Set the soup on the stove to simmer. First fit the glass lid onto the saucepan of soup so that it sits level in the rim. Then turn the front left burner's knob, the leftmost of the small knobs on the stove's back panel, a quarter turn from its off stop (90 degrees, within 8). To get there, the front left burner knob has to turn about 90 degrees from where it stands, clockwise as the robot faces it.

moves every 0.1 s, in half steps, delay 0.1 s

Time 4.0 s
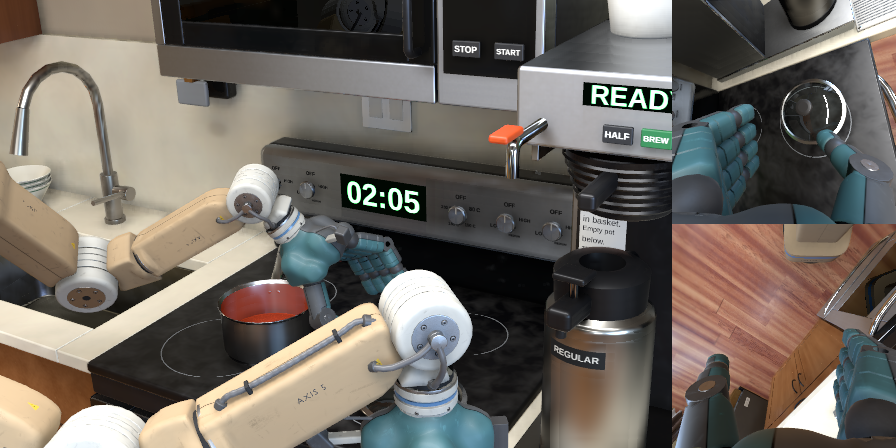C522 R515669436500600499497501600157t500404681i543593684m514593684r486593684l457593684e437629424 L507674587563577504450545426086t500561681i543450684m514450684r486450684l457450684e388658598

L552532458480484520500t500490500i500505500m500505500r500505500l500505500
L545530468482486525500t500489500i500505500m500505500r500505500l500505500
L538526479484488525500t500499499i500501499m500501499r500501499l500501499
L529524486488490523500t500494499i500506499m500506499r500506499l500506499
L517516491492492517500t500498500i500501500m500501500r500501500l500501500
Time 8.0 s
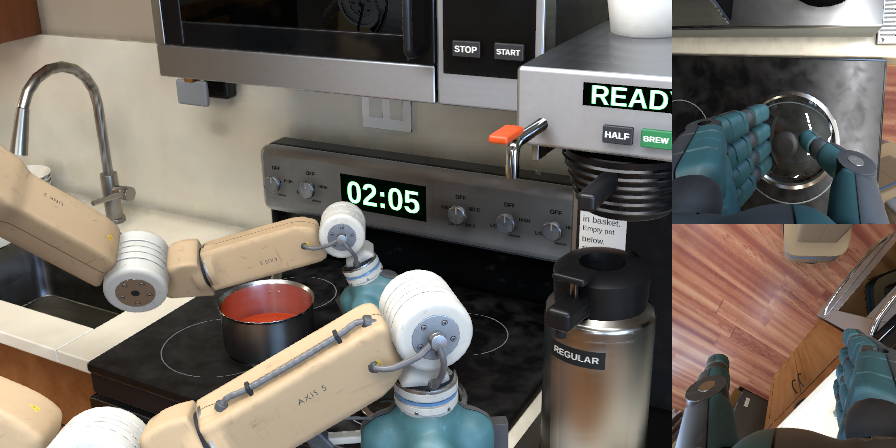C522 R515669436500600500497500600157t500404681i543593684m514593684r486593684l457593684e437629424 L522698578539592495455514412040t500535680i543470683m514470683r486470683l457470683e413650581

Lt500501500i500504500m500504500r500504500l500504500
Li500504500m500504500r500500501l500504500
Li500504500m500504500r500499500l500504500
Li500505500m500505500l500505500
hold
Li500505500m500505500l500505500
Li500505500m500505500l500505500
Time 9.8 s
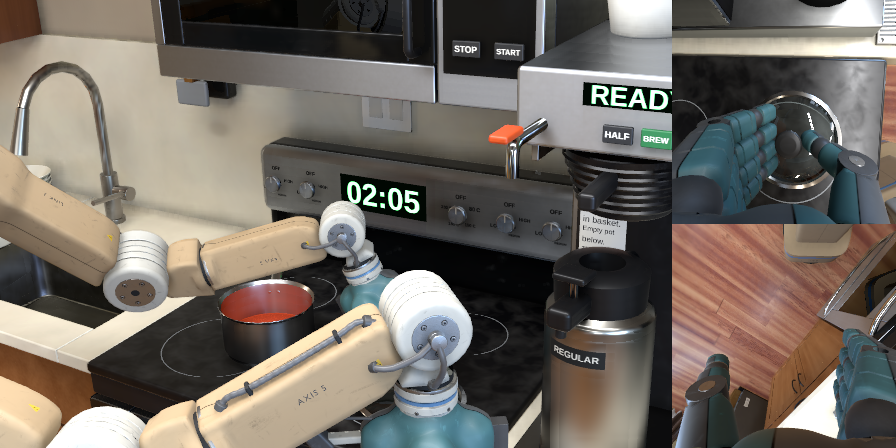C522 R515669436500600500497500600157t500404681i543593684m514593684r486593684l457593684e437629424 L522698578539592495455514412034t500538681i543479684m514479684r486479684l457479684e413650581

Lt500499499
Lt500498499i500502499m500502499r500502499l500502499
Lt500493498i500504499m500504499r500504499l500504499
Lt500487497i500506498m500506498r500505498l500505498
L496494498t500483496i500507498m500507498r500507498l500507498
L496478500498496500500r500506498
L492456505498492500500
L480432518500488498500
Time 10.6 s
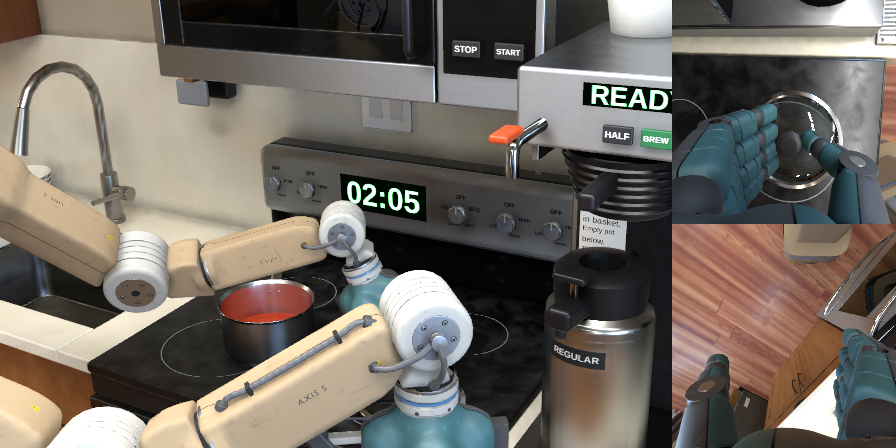C522 R515669436500600500497500600157t500404681i543593684m514593684r486593684l457593684e437629424 L522697578539592495457514411032t500537680i543480684m514480684r486480684l457480684e413650581

L463422531500484500500
L450426546500484500500
L443434555500486500500
L437444561500486502500
L437448561500484502500
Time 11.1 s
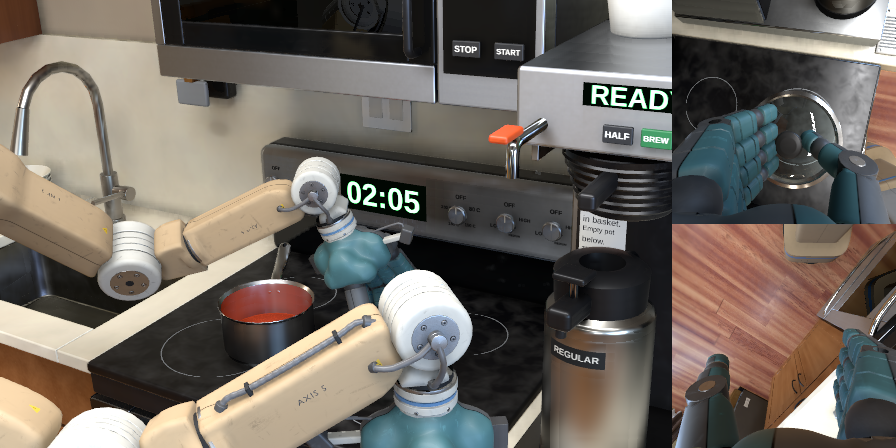C522 R515669436500600500497500600157t500404681i543593684m514593684r486593684l457593684e437629424 L512680588540592500469514406032t500537680i543480684m514480684r486480684l457480684e407649592

L432454562500484502500
L430460564502486502500
L428466566502486500500
L428472566500484500500
L426480568500484500500
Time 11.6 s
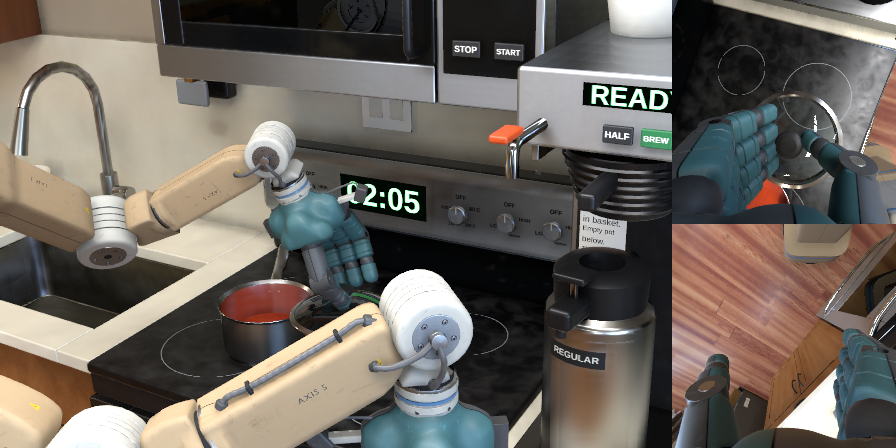C522 R515669436500600500497500600157t500404681i543593684m514593684r486593684l457593684e437629424 L494669605539592507482514403032t500537680i543480684m514480684r486480684l457480684e392643612

L424488568500486500500
L424492568502486500500
L424494568502484500500
L426496562502484500500
L433496557502486502500
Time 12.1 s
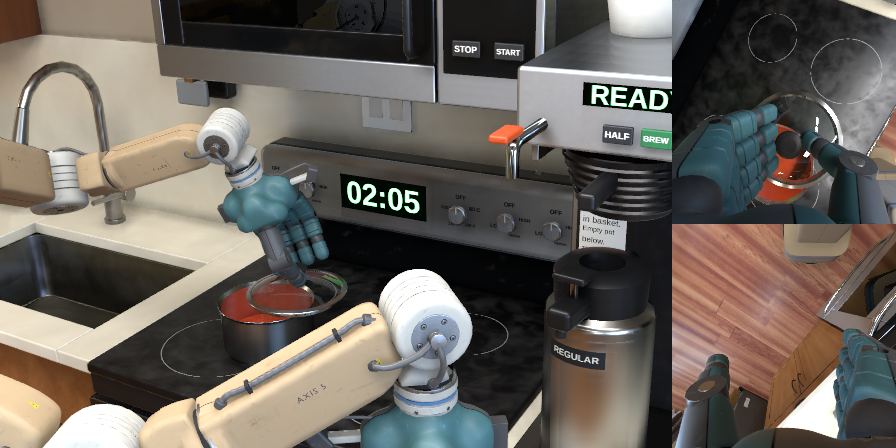C522 R515668436500600500497500600157t500404681i543593684m514593684r486593684l457593684e437629424 L473668624538591513497515401032t500537680i543480684m514480684r486480684l457480684e368626633

L450494542502490502500
L466494527502494500500
L481494512500496500500
L489494507
hold
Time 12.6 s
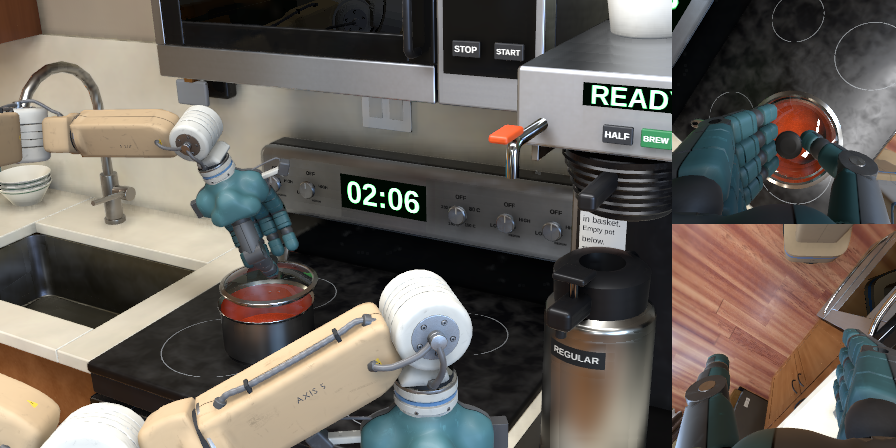C522 R515669436500600500497500600157t500404681i543593684m514593684r486593684l457593684e437629424 L462668634537591517506516401032t500537680i543480684m514480684r486480684l457480684e356608640

L494492499
hold
hold
hold
L492498499
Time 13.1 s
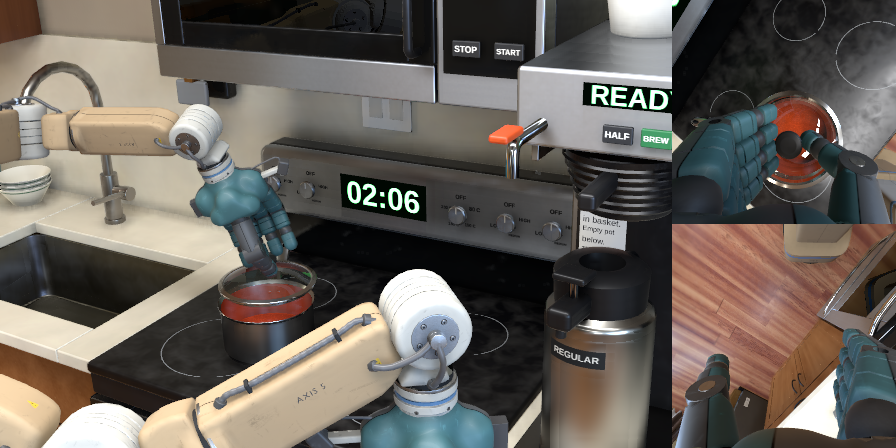C522 R515668436500600500497500600157t500404681i543593684m514593684r486593684l457593684e437629424 L462668634536592517506516401032t500537680i543480684m514480684r486480684l457480684e355607640

L490500499
L488502499
L486502499
L488502499
L492502497
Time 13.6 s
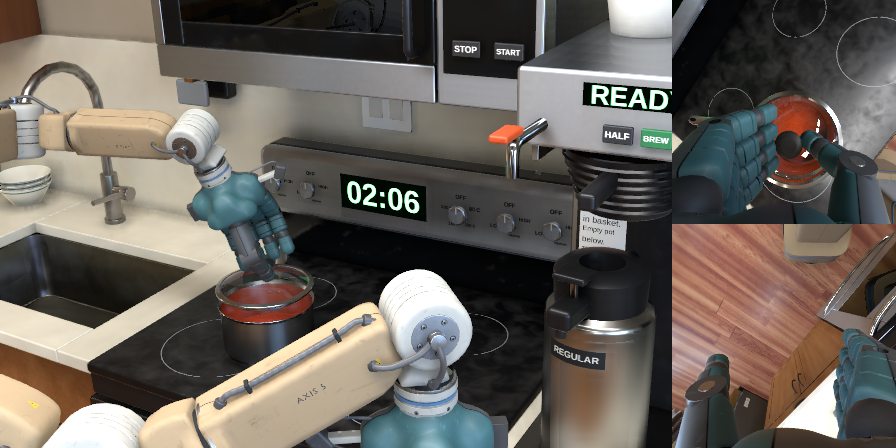C522 R515669436500600500497500600157t500404681i543593684m514593684r486593684l457593684e437629424 L460670634536592517506516401032t500537680i543480684m514480684r486480684l457480684e354607641

L494504497
L496504498
L496504500
L496504500
L494504499
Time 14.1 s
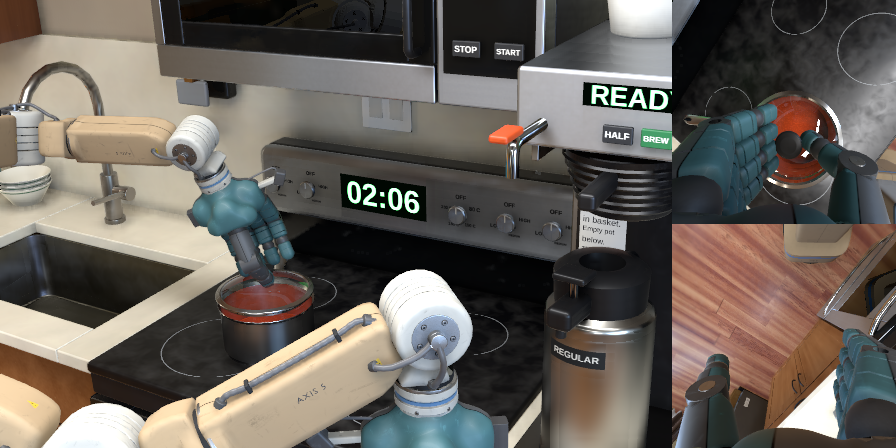C522 R515669436500600500497500600157t500404681i543593684m514593684r486593684l457593684e437629424 L460673634537592517506516401032t500537680i543480684m514480684r486480684l457480684e353610640

L494502497
L496502498
L496504498
L496504498
L496502500
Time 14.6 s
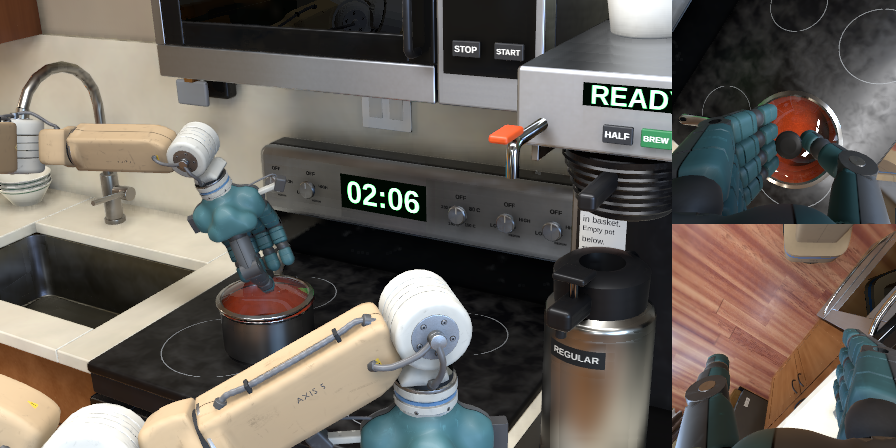C522 R515669436500600500497500600157t500404681i543593684m514593684r486593684l457593684e437629424 L460676634537592517506516401032t500537680i543480684m514480684r486480684l457480684e353613639

L496502500
L494506499
L494494497
L494494499
hold
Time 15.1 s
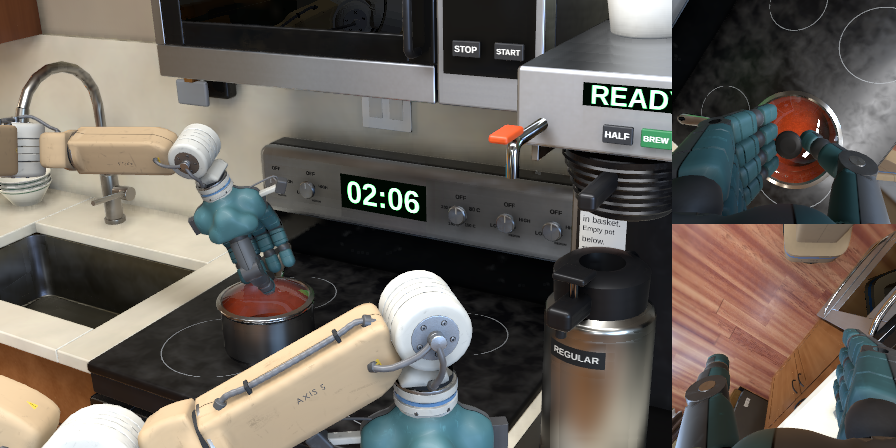C522 R515669436500600500497500600157t500404681i543593684m514593684r486593684l457593684e437629424 L460676634536592517505516401032t500537680i543480684m514480684r486480684l457480684e353615638

hold
hold
hold
L492498499
L492500499
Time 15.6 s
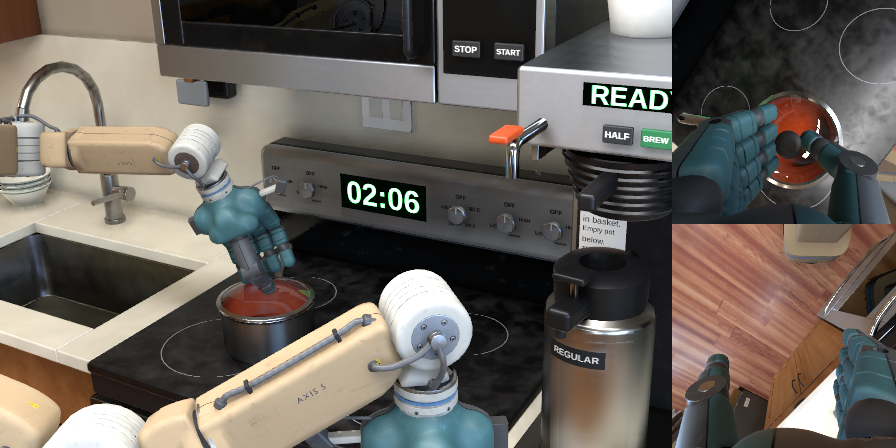C522 R515669436500600500497500600157t500404681i543593684m514593684r486593684l457593684e437629424 L460676634536592516506515401032t500537680i543480684m514480684r486480684l457480684e353615639

L492502499
L492504499
hold
L492504499
hold
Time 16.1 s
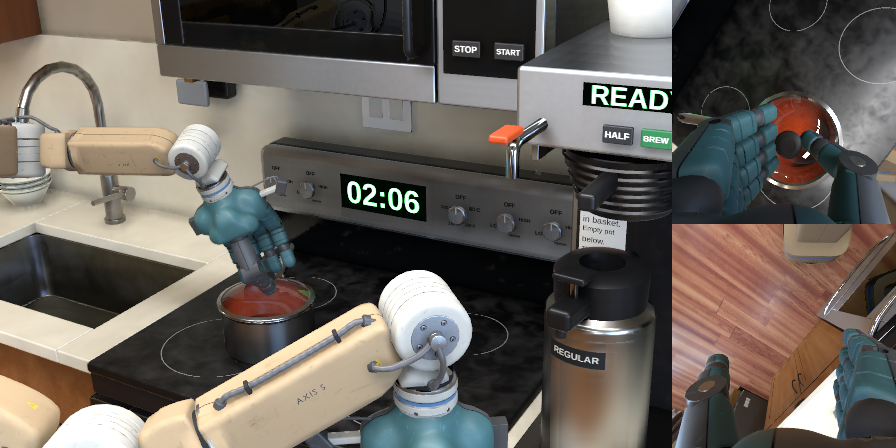C522 R515669436500600500497500600157t500404681i543593684m514593684r486593684l457593684e437629424 L460676634537592517505516401032t500537680i543480684m514480684r486480684l457480684e353615638

hold
L494494497500500500500t500486497r500507498
hold
hold
hold
L494494496500500500500
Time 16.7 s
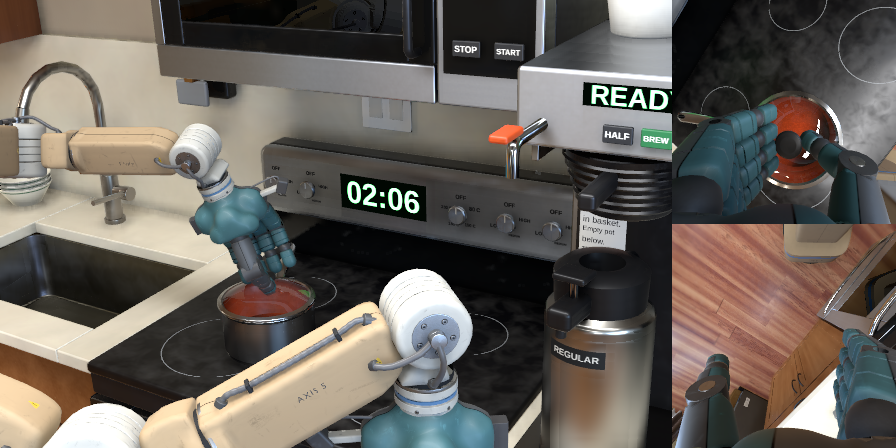C522 R515668436500600499497501600157t500404681i543593684m514593684r486593684l457593684e437629424 L460676634536592516505516401032t500537680i543480684m514480684r486480684l457480684e354615638

hold
hold
hold
Lt500490498i500505498m500505498r500505498l500505498
Lt500497500i500501500m500501500r500501500l500501500
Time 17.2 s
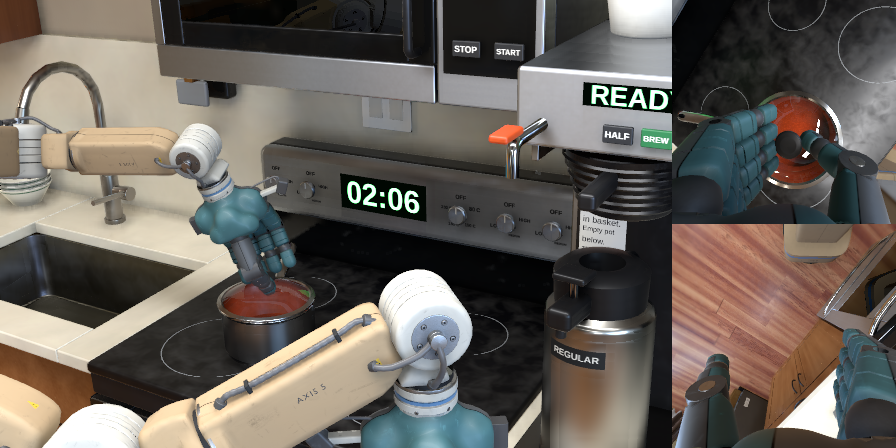C522 R515669436500600500497500600157t500404681i543593684m514593684r486593684l457593684e437629424 L460676634536592516505516401032t500537680i543480684m514480684r486480684l457480684e354616638

Lt500501500i500499500m500499500r500499500l500499500
Lt500501500i500498500m500498500r500498500l500498500
Lt500502500i500498500m500498500r500498500l500498500
Lt500502500i500498500m500498500r500498500l500498500
Lt500507500i500493500m500493500r500492500l500493500
Lt500512500i500482499m500482499r500482499l500482499
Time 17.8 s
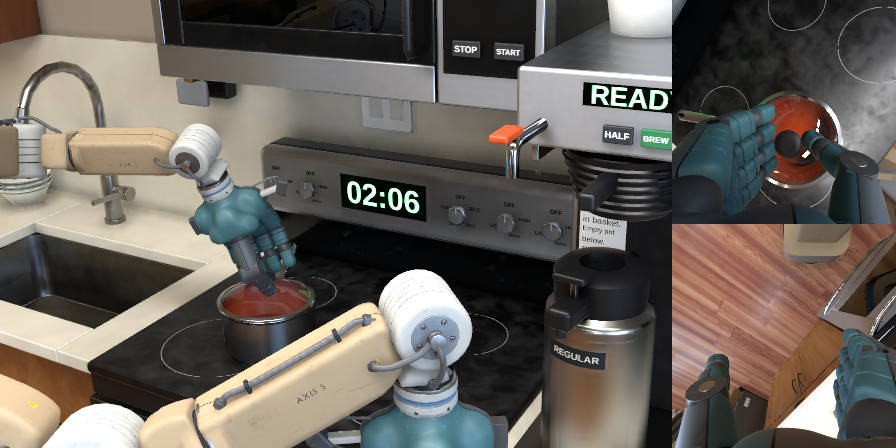C522 R515669436500600500497500600157t500404681i543593684m514593684r486593684l457593684e437629424 L460676634536592516505515401037t500540680i543477684m514477684r486477684l457477684e354615638

L498496500t500510500r500483499
L498496500t500506500r500489499
Lt500501500r500496500
Lt500498500i500499500m500499500l500499500
Lt500496500
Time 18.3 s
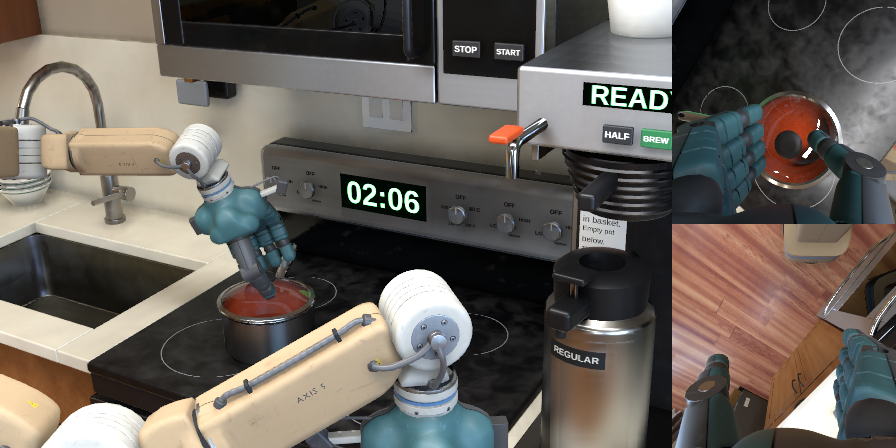C522 R515669436500600500497500600157t500404681i543593684m514593684r486593684l457593684e437629424 L460676634536592516505515401064t500549680i543460683m514460683r486460683l457460683e354616638

Lt500496500
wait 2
L496492500498498498500t500498500
L494480503492488495500
L495468510487480491500
L502460524479472484500
L509460541471464482500
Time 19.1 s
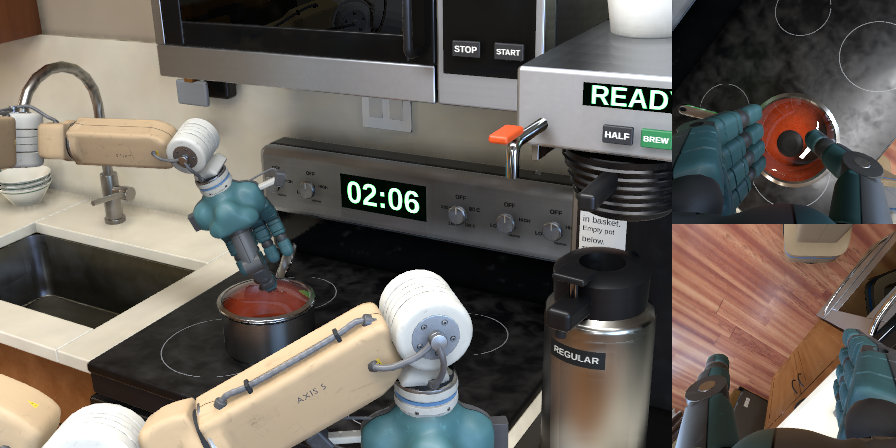C522 R515669436500600500497500600157t500404681i543593684m514593684r486593684l457593684e437629424 L460673635538591514513510401060t500545681i543459683m514459683r486459683l457459683e352608640

L513468557470460479500
L516480572470458475500
L511492579470458473500
L503496581470460473500
L495498580472460474500
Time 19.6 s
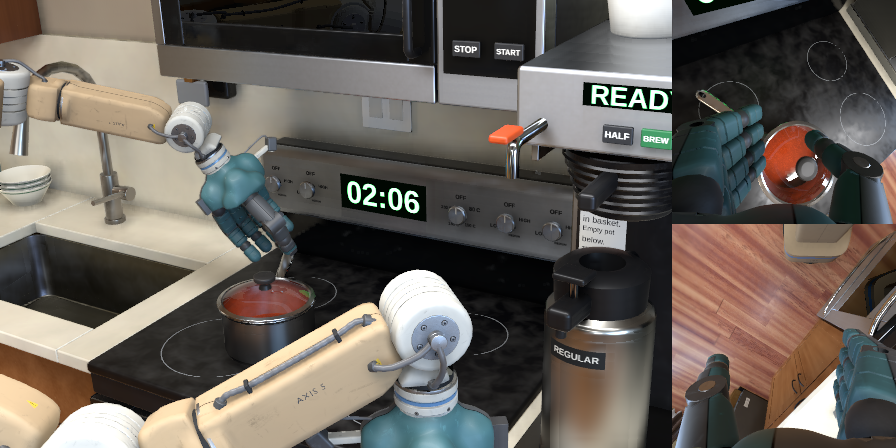C522 R515669436500600500497500600157t500404681i543593684m514593684r486593684l457593684e437629424 L465668651553585506547476415060t500544681i543459683m514459683r486459683l457459683e349590642

L491496582472460472500
L487492579474460472500
L484490573476460474500
L485488561480464476500
L486488547484472481500
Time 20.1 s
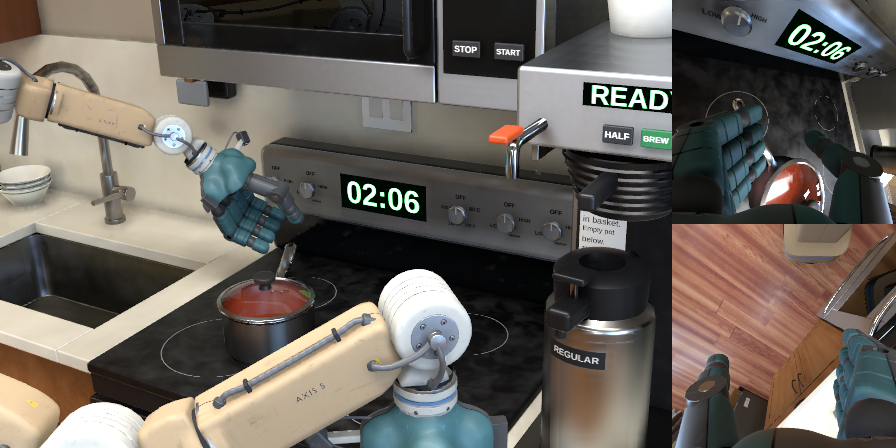C522 R515668436500600500497500600157t500404681i543593684m514593684r486593684l457593684e437629424 L465667674571570509563443447060t500544681i543459683m514459683r486459683l457459683e344588642

L488490523491484489500
L490492505
hold
hold
hold
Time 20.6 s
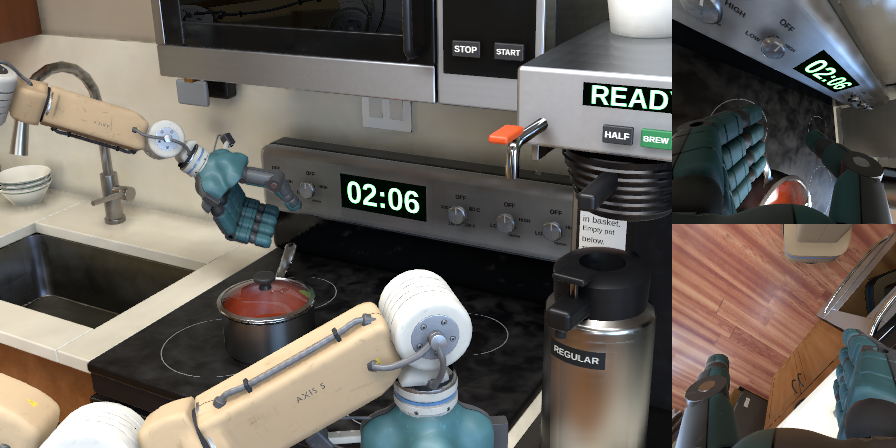C522 R515669436500600500497500600157t500404681i543593684m514593684r486593684l457593684e437629424 L463667681575564513564433461060t500544681i543459683m514459683r486459683l457459683e343589642

L494494501500498496500
L495494510499492488500
L494496522498486478500
L491498531499480470500
L482498543499474466500
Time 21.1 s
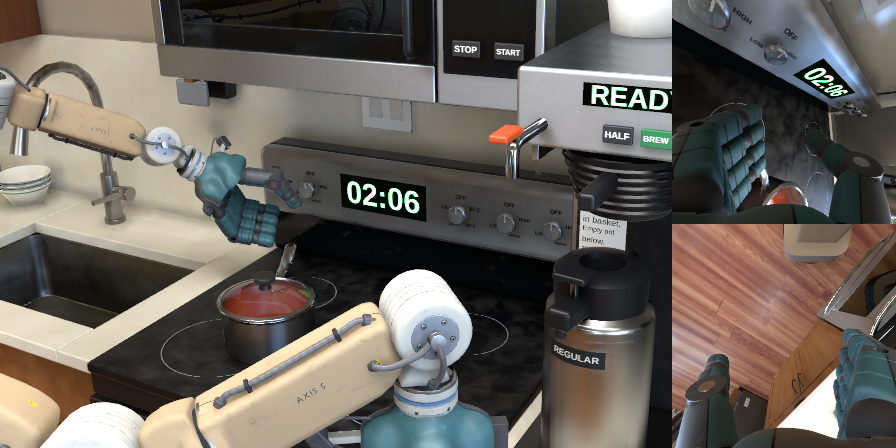C522 R515669436500600500497500600157t500404681i543593684m514593684r486593684l457593684e437629424 L464667684580558518560428465060t500544681i543459683m514459683r486459683l457459683e341593642

L472498550499470462500
L460498551499468462500
L454498548501470468500
L456500540502474474500
L466500527502480482500
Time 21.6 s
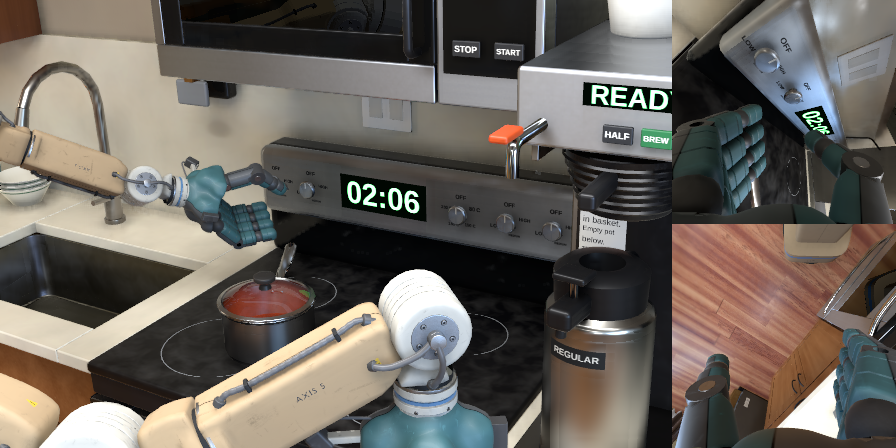C522 R515669436500600500497500600157t500404681i543593684m514593684r486593684l457593684e437629424 L457667697586530540541411479060t500544681i543459683m514459683r486459683l457459683e333606639

L481498512501488492500
hold
L496494498
hold
hold
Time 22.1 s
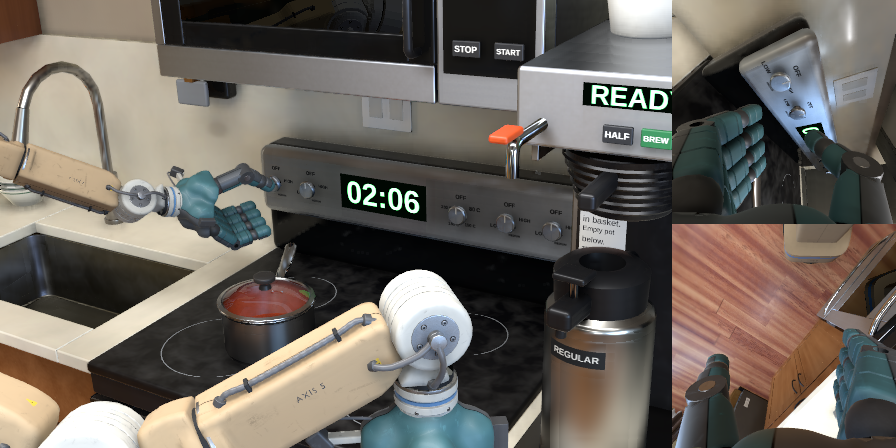C522 R515669436500600500497500600157t500404681i543593684m514593684r486593684l457593684e437628424 L453668701584523549536408482060t500544681i543459683m514459683r486459683l457459683e330611637

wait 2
L498494498
hold
L498494496500500498500
L496494498
L496494498
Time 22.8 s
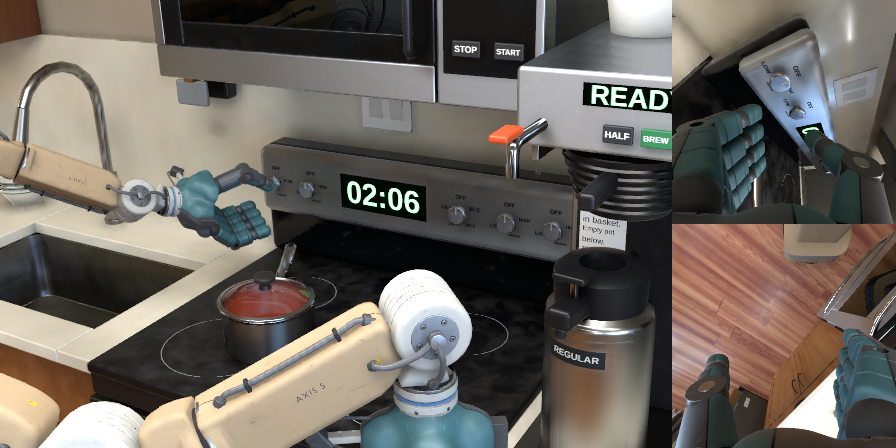C522 R515669436500600500497500600157t500404681i543593684m514593684r486593684l457593684e437629424 L453668701584523548535408482060t500544681i543459683m514459683r486459683l457459683e330611637

L496494500t500498500i500502500m500502500r500502500l500502500
L495490510503490492500t500497499i500501500m500501500r500501500l500501500
L496486524503478484500t500498500i500501500m500501500r500501500l500501500
L495484536502468478500
L496480542504462476500
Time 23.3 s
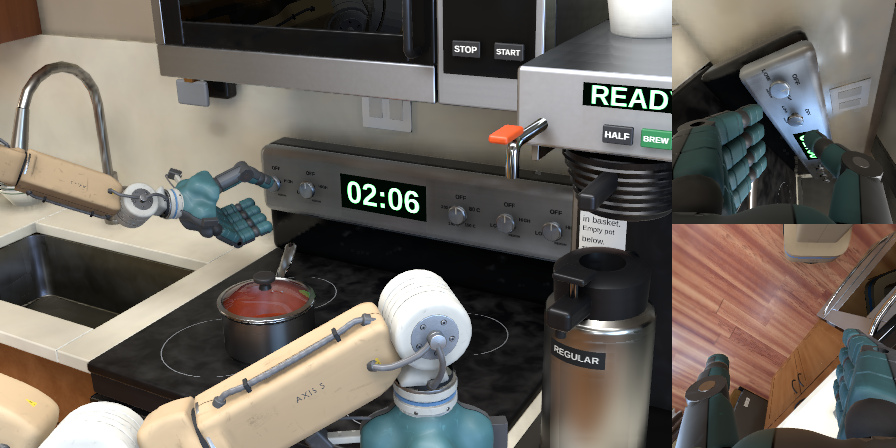C522 R515669436500600500497500600157t500404681i543593684m514593684r486593684l457593684e437629424 L452667704581517555531406484057t500543680i543460683m514460683r486460683l457460683e331615636

L500484542504460476500
L505490539502460478500
L508498529501468484500
L508502519501480490500
L505502508501488494500
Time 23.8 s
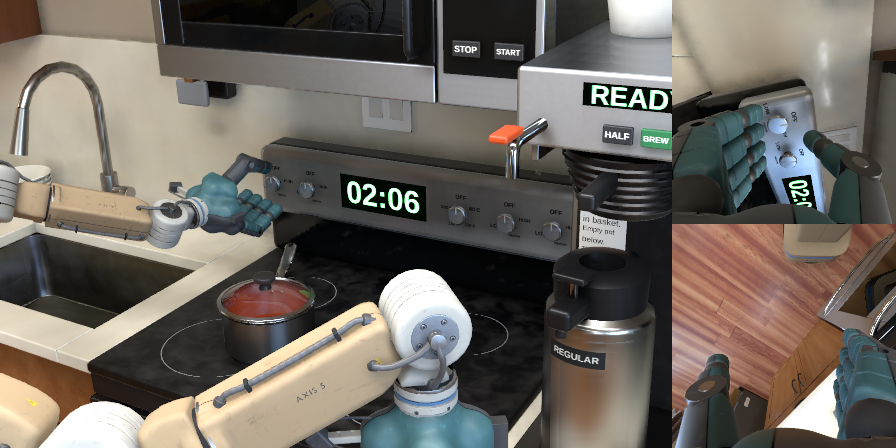C522 R515669436500600499497501600157t500404681i543593684m514593684r486593684l457593684e437629424 L453664716560502580517402489057t500542680i543460683m514460683r486460683l457460683e342633630

L500498502
hold
hold
L498494498
hold
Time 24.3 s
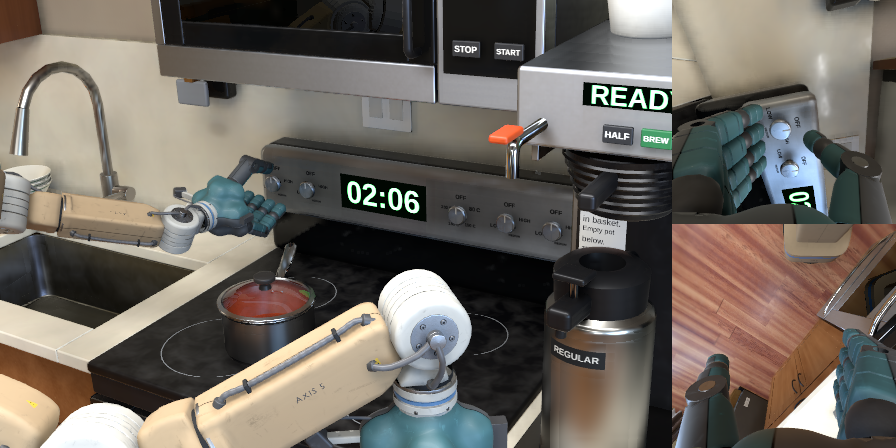C522 R515668436500600500497500600157t500404681i543593684m514593684r486593684l457593684e437629424 L454665717556500583515402490057t500542680i543460683m514460683r486460683l457460683e345636629

Lt500498500i500502500m500502500r500502500l500502500
L500496500t500497500i500501500m500501500r500501500l500501500
L500496504t500499500i500501500m500501500r500501500l500501500
L501496506t500497500i500501500m500501500r500501500l500501500
L499498508t500499500
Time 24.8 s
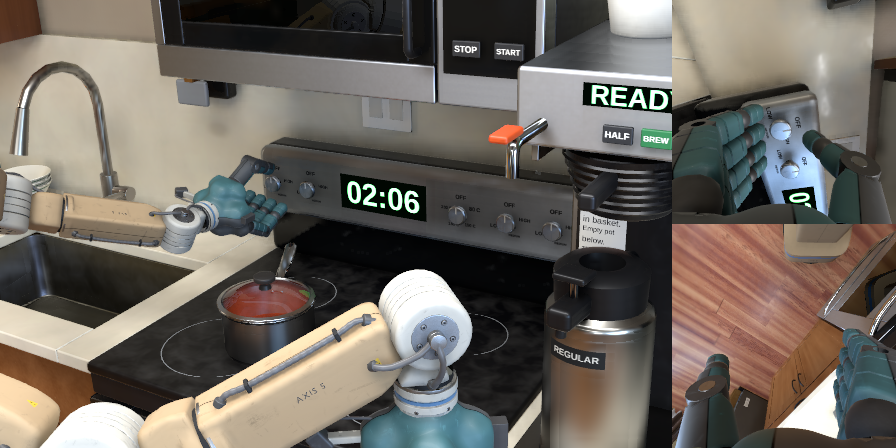C522 R515669436500600500497500600157t500404681i543593684m514593684r486593684l457593684e437629424 L455666718556500583515402490054t500541680i543461683m514461683r486461683l457461683e346636629

L501498506t500500499i500501500m500501500r500501500l500501500
L501498506t500501500
L501496506
L499498506
L499498506
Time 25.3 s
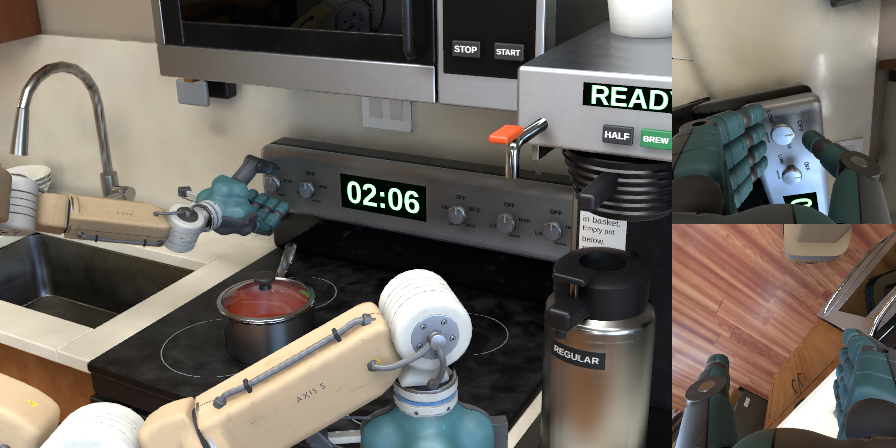C522 R515669436500600500497500600157t500404681i543593684m514593684r486593684l457593684e437629424 L456666721556500583515402490053t500540680i543462683m514462683r486462683l457462683e349637628

L502496504
L502496504
L502496504
L501494506
L501492506
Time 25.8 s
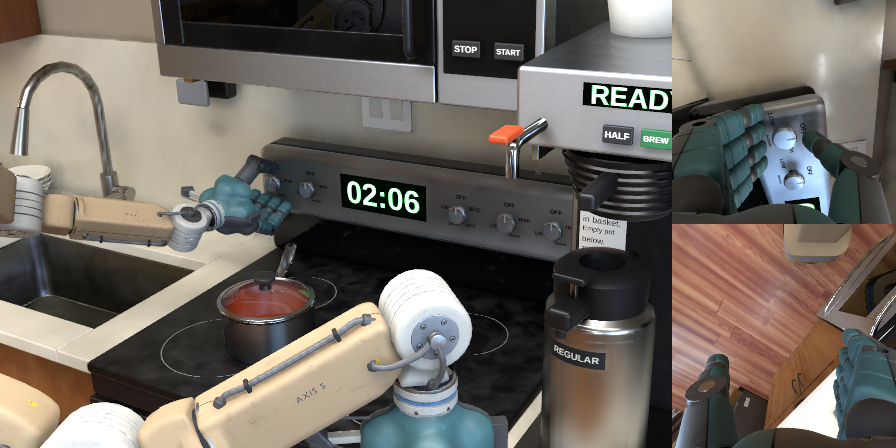C522 R515669436500600500497500600157t500404681i543593684m514593684r486593684l457593684e437629424 L457667723556500583515402490053t500541680i543462683m514462683r486462683l457462683e352638628

L502492502
L496494496
hold
hold
hold
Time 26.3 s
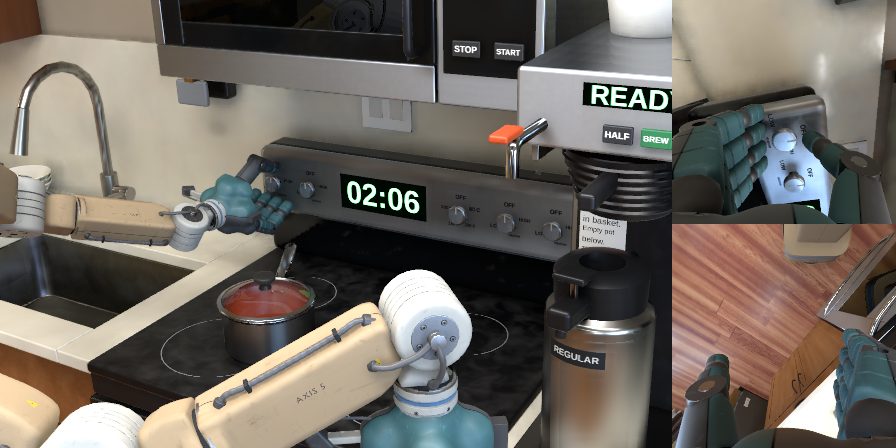C522 R515669436500600500497500600157t500404681i543593684m514593684r486593684l457593684e437629424 L457667724556500583515402490053t500541680i543462683m514462683r486462683l457462683e353638628

hold
hold
Lt500497500i500503500m500503500r500503500l500503500
L498494498t500495500i500505500m500505500r500505500l500505500
Lt500495500i500505500m500505500r500505500l500505500
Lt500495500i500505500m500505500r500505500l500505500
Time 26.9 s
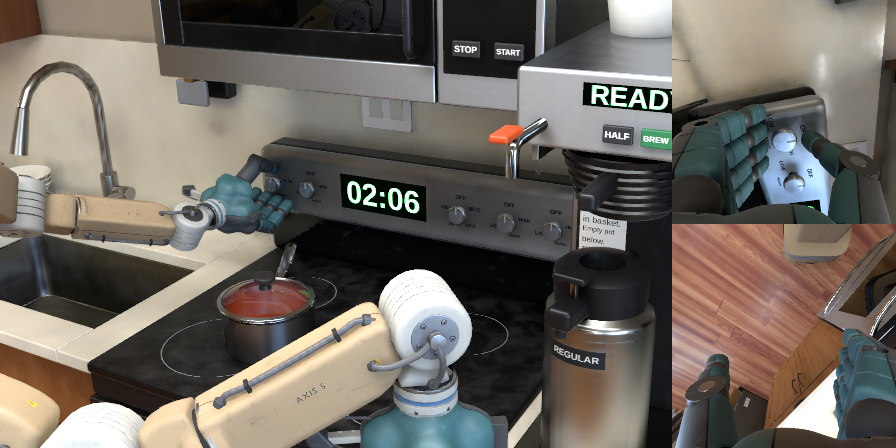C522 R515669436500600500497500600157t500404681i543593684m514593684r486593684l457593684e437629424 L457667724556500583515402490048t500539680i543465683m514465683r486465683l457465683e353638628

Lt500495500i500505500m500505500r500505500l500505500
Lt500495500i500505500m500505500r500505500l500505500
Lt500495500i500505500m500505500r500505500l500505500
Lt500495500i500505500m500505500r500505500l500505500
Lt500495500i500505500m500505500r500505500l500505500
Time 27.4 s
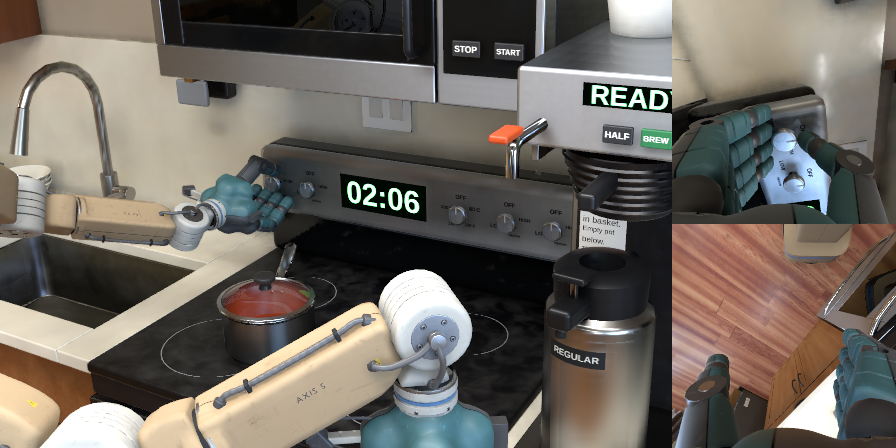C522 R515669436500600500497500600157t500404681i543593684m514593684r486593684l457593684e437629424 L457667724556500583515402490036t500533680i543472683m514472683r486472683l457472683e353638628

Lt500499500i500505500m500505500r500505500l500505500
Li500505500m500499500r500499500l500505500
Li500505500m500499500l500505500
Li500505500r500498500l500505500
hold
Li500506500l500506500
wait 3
L498492498500500498500i500506500l500506500
hold
Li500503499l500502499
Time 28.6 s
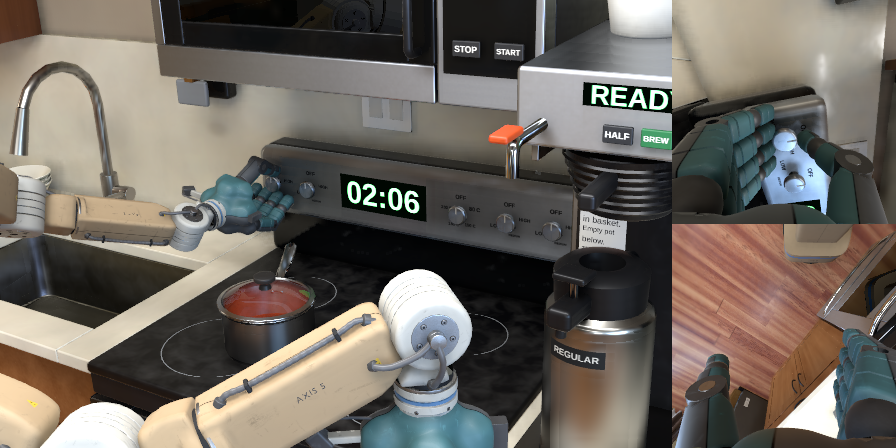C522 R515669436500600500497500600157t500404681i543593684m514593684r486593684l457593684e437629424 L457667724556500583514402490031t500533681i543476684m514476684r486476684l457476684e353638628

L498492498500500500500t500489497i500506498m500506498r500506498l500506498
Lt500479493i500510497m500510497r500510497l500510497
Lt500471488i500514495m500514495r500514495l500514495
L496494498502500502500t500472489
L496494498509500513500
L496494498520500528500l500512496
L496494496527500538500
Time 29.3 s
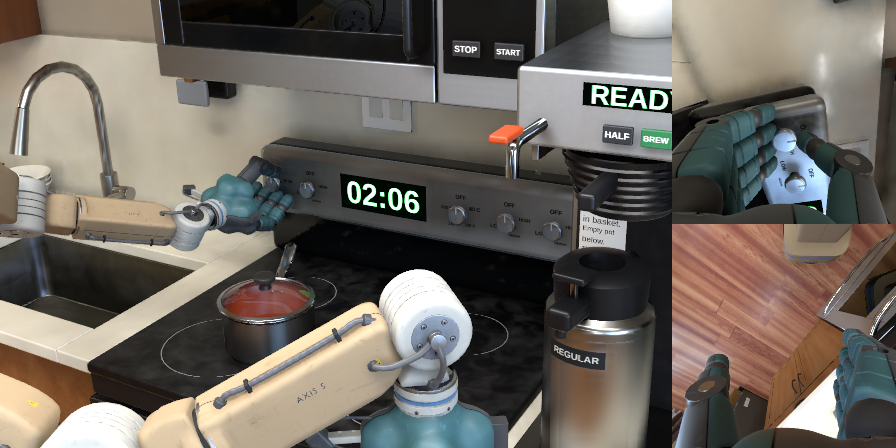C522 R515669436500600500497500600157t500404681i543593684m514593684r486593684l457593684e437629424 L458667724555500583519402488027t500530680i543478683m514478683r486478683l457478683e353638628

L496494496532500547500
L496494496536502553500
L496494496539502558500
L496494496543500560500
L496494496543500562500
